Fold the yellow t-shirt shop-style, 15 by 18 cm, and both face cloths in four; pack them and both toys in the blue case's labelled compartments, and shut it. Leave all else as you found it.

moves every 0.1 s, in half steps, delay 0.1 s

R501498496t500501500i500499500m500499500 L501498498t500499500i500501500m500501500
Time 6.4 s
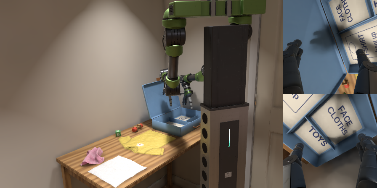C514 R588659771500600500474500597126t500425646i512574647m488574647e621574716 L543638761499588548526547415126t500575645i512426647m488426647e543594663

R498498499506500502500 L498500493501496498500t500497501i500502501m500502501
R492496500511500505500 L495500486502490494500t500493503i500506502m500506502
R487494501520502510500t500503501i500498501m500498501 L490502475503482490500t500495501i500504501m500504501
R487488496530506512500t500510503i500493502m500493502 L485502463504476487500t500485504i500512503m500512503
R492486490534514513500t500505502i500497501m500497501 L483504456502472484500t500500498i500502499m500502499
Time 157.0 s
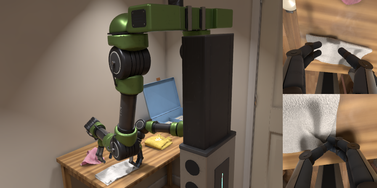C514 R478690583502600503572497569000t500494643i512506645m488506645e564617551 L436673576500600500565500576039t500528645i512473647m488472647e473615490

R512496509500500500500t500483503i500515502m500515502
R514500510497500503500t500493501i500507501m500506501
R514502510495500505500t500487500i500513500m500513500
R511504507493500509500t500490500i500510500m500510500
R507506504491500510500
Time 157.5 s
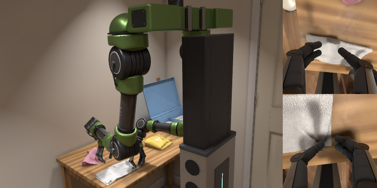C514 R481690585500600501572499569032t500474645i512524647m488524647e564617551 L436673575500600500565500576039t500528645i512473647m488472647e473615490

R504506501492500508500i500504500
R502506501m500502500
hold
hold
Ri500501500
hold
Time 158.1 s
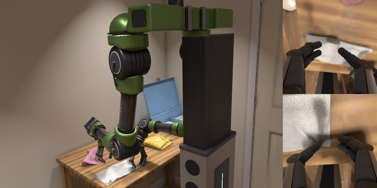C514 R481691585497600497572504569039t500471645i512527646m488527646e564617550 L436673575500600500565500576039t500528645i512473647m488472647e473615490

Rm500502500
Ri500502500
L507500498500502500500t500503500i500497500m500497500
L515502498
Ri500502501m500502501 L528506497500504500500t500507500i500493500m500493500
L540510497500506500500
Rm500502501 L547514496500508500500t500507500i500493500m500493500
L547518496500508500500t500506500i500493500m500493500
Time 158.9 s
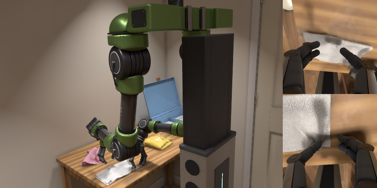C514 R481691585497600497572504569039t500471645i512528646m488528646e564617550 L441674575500600500567500574052t500535645i512466647m488466647e475616489

L542522497499508502500t500507500i500493500m500493500
L538524498499508502500t500507500i500492500m500493500
L532526498t500507500i500493500m500494500
L528526497500506500500t500508500i500492500m500492500
Rm500503501 L522530496500506500500i500494500m500493500
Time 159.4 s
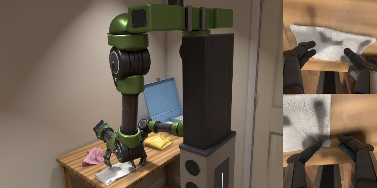C514 R481691585497600497572504569039t500471645i512528646m488528646e564617551 L449679575499600499571502570072t500545645i512456647m488457647e478616487

Ri500502501 L519530497500506500500t500506500i500494500m500494500
R502502499502500499500 L513534497t500503500
R501500498506500493500 L511538499
R501500498509500490500 L509536498
R499498498511500489500 L507530498
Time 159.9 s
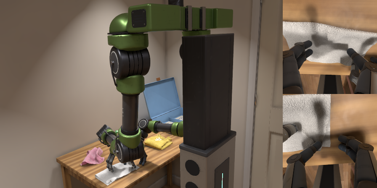C514 R481691585499600499572502569041t500471645i512529647m488529647e564617551 L452687574499600499573502568084t500551645i512450647m488450647e478616487

R502498501i500500499m500499499 L503520497
R507500506505500495500i500499499 L501510498
R511500511
R513500514m500499500
R512502516
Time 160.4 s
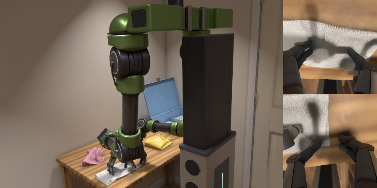C514 R482690587503600503572496569041t500471645i512528646m488528646e564617551 L453691574499600499573501568084t500551645i512449647m488450647e478616487

R514502516
R514502516
R514502516
R513492514
R509478511t500501500
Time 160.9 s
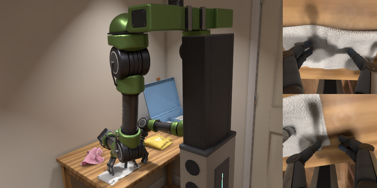C514 R484690590503600503572496569041t500470645i512528646m488528647e564617551 L453690574499600499573501568085t500551645i512449647m488450647e478616487

R510460509502504501500
R509444511500512500500
R511436513499520502500
R510436517497526503500
R509440521497530503500
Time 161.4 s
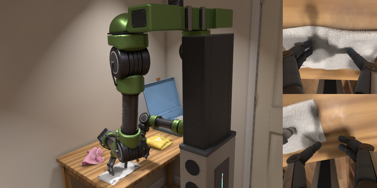C514 R486680593503600503577496564040t500471645i512528646m488528647e566617549 L453690574499600499573501568085t500551645i512449647m488450647e478616487

R507444527497530503500
R507452527497528503500
R506464522499522504500
R504476516499514502500
hold
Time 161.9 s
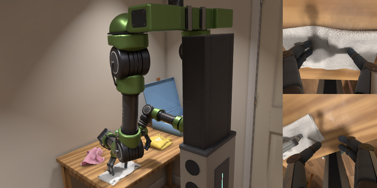C514 R488670598500600500588500547040t500471645i512528646m488528647e566617548 L453691574499600499573502568085t500551645i512449647m488450647e478616487

R499494502500502500500
hold
R501500498
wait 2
L502496499500498500500
L503492497500494500500
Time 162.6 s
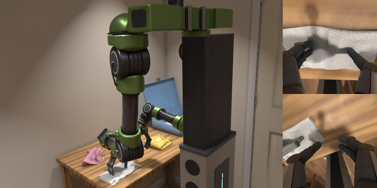C514 R488669599500600500589500545040t500471645i512528646m488528647e566617548 L453690574499600499573502568085t500551645i512449647m488450647e478616487

L507492498500486500500
L509496496500480500500
L507502498500482500500
L505506497
L502508499
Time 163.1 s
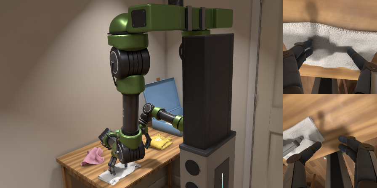C514 R488669599500600500589500545040t500471645i512528646m488528647e566617548 L454690574499600499566502575085t500551645i512449647m488450647e479617485

hold
L501502498
Lt500498500i500503500m500502500
Lt500490500i500506500m500507500
Lt500481499i500514500m500514500
Lt500475497i500518499m500519499
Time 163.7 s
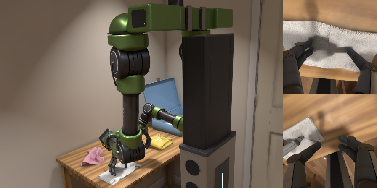C514 R488669599500600500589500545040t500471645i512528646m488528647e566617548 L454691574499600499565501576077t500547645i512452647m488453647e479617485

Lt500482498
Lt500489499i500511499m500511499
Li500508499m500507499
Lt500502501i500502500m500501500
Lt500512502i500493501m500492501
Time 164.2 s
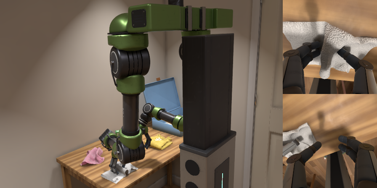C514 R488669599500600500589500545040t500471645i512528646m488528647e566617548 L454691574499600499565502576037t500525644i512471646m488471645e479617485

Lt500518502i500487501m500487501
Lt500517502i500487501m500487501
Lt500514500i500491500m500490500
Lt500510500i500496500m500496500
Lt500507500i500499500
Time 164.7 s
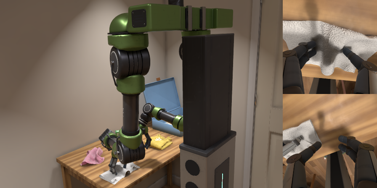C514 R488669599500600500589500545040t500471645i512528646m488528647e566617548 L454691574499600499565501576069t500544645i512457647m488458647e479617485

Lt500499500i500503500m500503500
Lt500486499i500509499m500509499
Lt500471495i500520497m500520497
Lt500461489i500529494m500529494
Lt500471491i500524495
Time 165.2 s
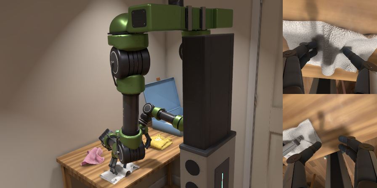C514 R488669599500600500589500545040t500471645i512528646m488528647e566617548 L454691574499600499565501576042t500528643i512470645m488470645e479617485

Lt500486497i500515498m500515498
Lt500498502i500506500m500506500
Lt500507505i500496502m500497502
Lt500519507i500485504m500485504
Lt500525506i500479504m500479504
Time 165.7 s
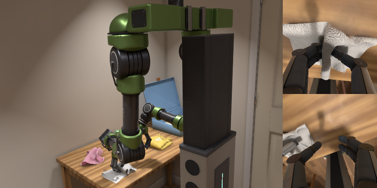C514 R488669599500600500589500545040t500471645i512528646m488528647e566617548 L454691574499600499565502576009t500512640i512486643m488486643e479617485

Lt500521504i500482503m500482503
Lt500514502i500488501m500489501
Lt500510501
Li500498500
Lt500502500
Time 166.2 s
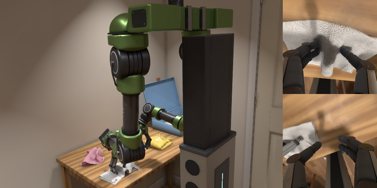C514 R488669599500600500589500545040t500471645i512528646m488528647e566617548 L454691574499600499565501576053t500536645i512465646m488466646e479616485

Lt500491498i500507499m500506499
Lt500479495i500515497m500515497
Lt500469490i500523494m500523494
Lt500474491i500521495m500521495
Lt500487497i500513498m500513498
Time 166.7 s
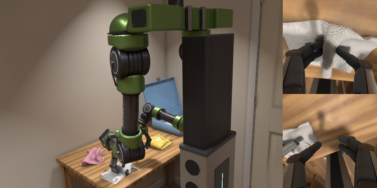C514 R488669599500600500589500545040t500471645i512528646m488528647e566617548 L454691574499600499565502576014t500513639i512482643m488483643e479617485

Lt500498502i500504501m500504501
Lt500506504i500498502m500498502
Lt500514506i500490503m500490503
Lt500519506i500486504m500485504
Lt500516505i500487503
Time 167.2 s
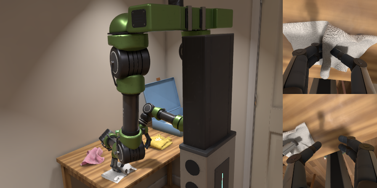C514 R488669599500600500589500545040t500471645i512528646m488528647e566617548 L454691574499600499565502576014t500515642i512484644m488484644e479617485

Lt500510502
Lt500507501i500495500m500495500
Lm500496500
Lt500502501i500499500m500499500
Lt500492498i500507499m500507499
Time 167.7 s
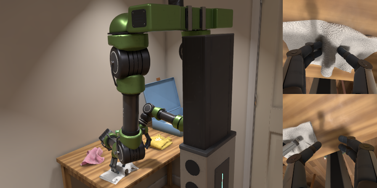C514 R488669599500600500589500545040t500471645i512528646m488528647e566617548 L454691574499600499565501576038t500528645i512473646m488473646e479617485

Lt500480494i500516496m500517496
Lt500470487i500524492m500524492
Lt500477490m500520493
Lt500489496i500511497m500511497
Lt500498501i500503500m500503500
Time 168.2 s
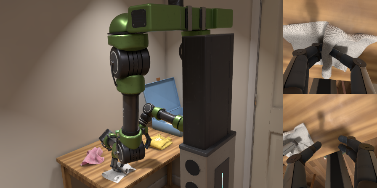C514 R488669599500600500589500545040t500471645i512528646m488528647e566617548 L454691574499600499565502576000t500506638i512490642m488491642e479617485

Lt500508505i500495503m500495503
Lt500515507i500490504m500489504
Lt500516506i500489504m500488504
Lt500510503m500492502
Lt500507502m500495501
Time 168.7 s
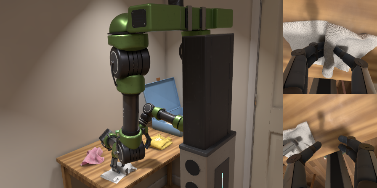C514 R488669599500600500589500545040t500471645i512528646m488528647e566617548 L454691574499600499565502576023t500520645i512480647m488480647e479616485

Lt500505501i500497500m500496500
Lt500502501i500501500m500499500
Lt500494498i500506498m500506498
Lt500486495i500512496m500512496
Lt500479491i500517494m500517494
L501502498t500484493i500513496m500513496
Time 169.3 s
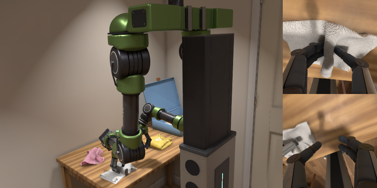C514 R488669599500600500589500545040t500471645i512528646m488528647e566617548 L454691574499600499565502576010t500513643i512486644m488486644e479617485

Lt500490496i500509497m500509497
Lt500494499i500506499m500506499
Lt500496500i500504500m500504500
Lt500489495i500511496m500511497
Lt500486493i500513495m500513495
Lt500479487i500519491m500519491
Lt500478487
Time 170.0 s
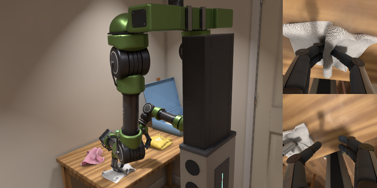C514 R488669599500600500589500545040t500471645i512528646m488528647e566617548 L454691574499600499565502576000t500507641i512491644m488491644e479616485

Lt500477486i500520490m500520490
Lt500476485i500521489
hold
hold
Lm500520489
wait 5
L501492498
L501482498
L499470496
L499462496
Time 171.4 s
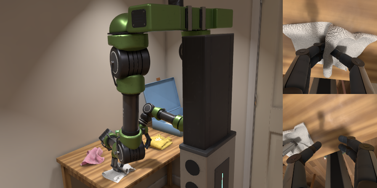C514 R488669599500600500589500545040t500471645i512528646m488528647e566617548 L454689574499600499565502576000t500507641i512492644m488492644e479617484

L499456496
L499454496
L497454495
L497456495501500498500
L497456495
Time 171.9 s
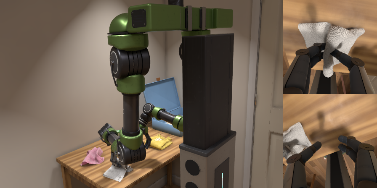C514 R488669599500600500589500545040t500471645i512528646m488528647e566617548 L453680573499600499565502576000t500506641i512492644m488492644e480617483

L499456496
L499454496
L499454496
L497454495
L497456495502502501500
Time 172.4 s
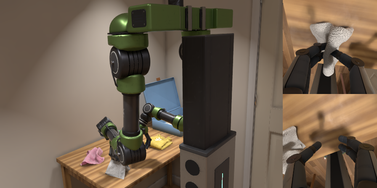C514 R488669599500600500589500545040t500471645i512528646m488528647e566617548 L453671572500600499565501576000t500506641i512492644m488492644e480617482

L499464498
L499472496
L501484498
hold
hold
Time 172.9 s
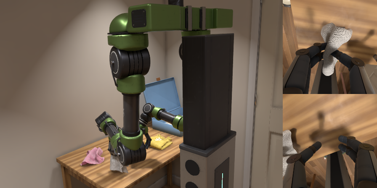C514 R488669599500600500589500545040t500471645i512528646m488528647e566617548 L452664572499600500566500575000t500506641i512492644m488492644e480617482

hold
hold
hold
hold
hold
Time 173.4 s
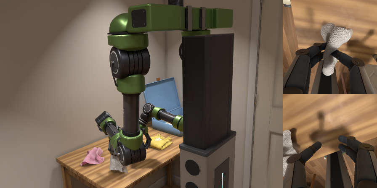C514 R488669599500600500589500545040t500471645i512528646m488528647e566617548 L452664572499600500566500575000t500506641i512492644m488492644e480617482

hold
hold
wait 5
R504494509 L511498507
R507490521 L522496518
R511484536 L533496530
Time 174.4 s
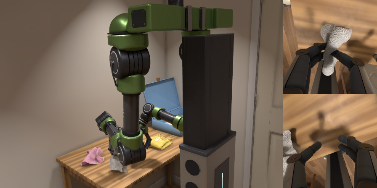C514 R488669601500600500589500545040t500471645i512528646m488528647e565617548 L454664573499600500566500575000t500506641i512492644m488492644e480617483

R512480547 L540496536
R514478554 L538498535
R514478556 L532498527501500498500
R514478556 L522498517503500497500
R514478554 L511500505505500495500
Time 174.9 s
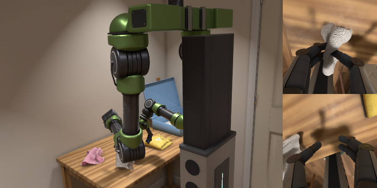C514 R491665612500600500589500545040t500471645i512528646m488528647e560617553 L461664580500600500566500575000t500506641i512492644m488492644e480616486

R513480543 L502508494508500494500
R510484532 L493516488511500491500
R505490518 L489524480511500489500
L484528477511500489500
L482530474511500489500
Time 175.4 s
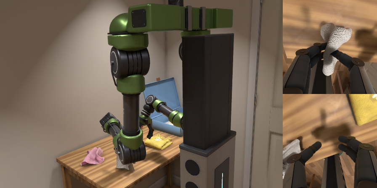C514 R492662619500600500589500545040t500471645i512528646m488528647e558617557 L460668578507600507566490575000t500506641i512492644m488492644e480617482

L482528476513500489500
L480530474513500489500
L478530473513500489500
L477528471513502489500
L477530469511502489500
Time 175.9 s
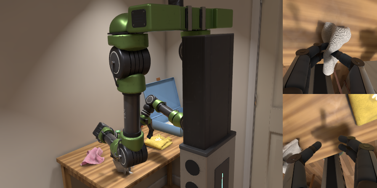C514 R492662619500600500589500545040t500471645i512528646m488528647e558617557 L455674573515597517564478573000t500506641i512492644m488492644e481617478

L477528469511502489500
L475528470511500489500
L475528470513500491500
L475528468513502491500
L475526468513502491500
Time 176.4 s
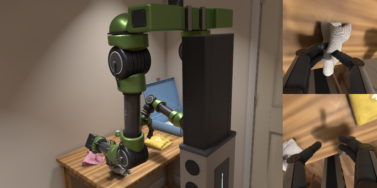C514 R492662619500600500589500545040t500471645i512528646m488528647e558617557 L450681567523594525563466570000t500506641i512492644m488492644e482617476

L475524470511502491500
L475522470511502491500m500520490
L475522470511502491500
L474522468511502491500
L475522468511500491500
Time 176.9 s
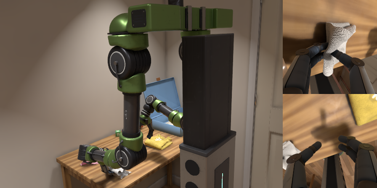C514 R492662619500600500589500545040t500471645i512528646m488528647e558617557 L445686561530589533561455566000t500507641i512492644m488492644e479617477

L478518473508500492500
L484514481505500495500
L491506489
hold
hold
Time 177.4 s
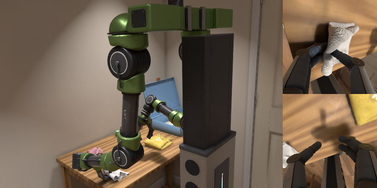C514 R492662619500600500589500545040t500471645i512528646m488528647e558617557 L441688557534587536559450564000t500507641i512492644m488492644e477617478

hold
L496498493497500503500
L491496487492500508500t500484492i500514494m500513494
L489496487486500513500t500501500i500500499m500499500
L491498487481500518500t500511504i500491502m500491502
L491498487480500519500t500521504i500482502m500482502
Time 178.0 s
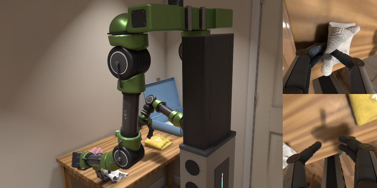C514 R492662619500600500589500545040t500471645i512528646m488528647e558617557 L440688555529590532562457566000t500508642i512491644m488491644e478617477

L489498487480500519500t500514504i500489503m500488503
L488498484480500519500t500513501i500488501m500488501
L486496484480500519500t500504500i500496500m500496500
L484496481483500516500t500510500i500489500m500490500
L482494481486500513500
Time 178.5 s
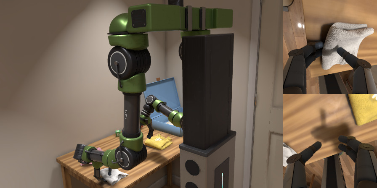C514 R492662619500600500589500545040t500471645i512528646m488528647e558617557 L437688552516597517566477571035t500527646i512475647m488475647e481617476

L481492478
L480490476
L478488475
L478484475
L482474481497500503500
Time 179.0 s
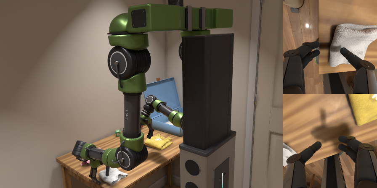C514 R492662619500600500589500545040t500471645i512528646m488528647e558617557 L432686547512598513567483572049t500534646i512467647m488468647e481617476

L488462491494500507500
L489448501492498508500
L491438510489498509500
L492432521489494509500
L493434531489492509500
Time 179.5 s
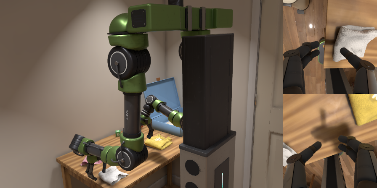C514 R492662619500600500589500545040t500471645i512528646m488528647e558617557 L429677547507599508567490573049t500534646i512467647m488468647e481617476

L496436546490490508500
L497442555492490508500
L502454554492492506500
L502466544495494505500
L503482526
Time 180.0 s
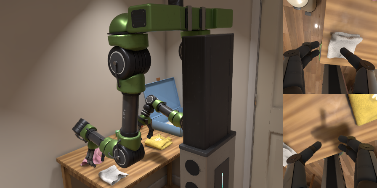C514 R492662619500600500589500545040t500471645i512528646m488528647e558617557 L428665557501600501562499578049t500534646i512467647m488468647e476617481

L501490511
hold
hold
hold
B500499500
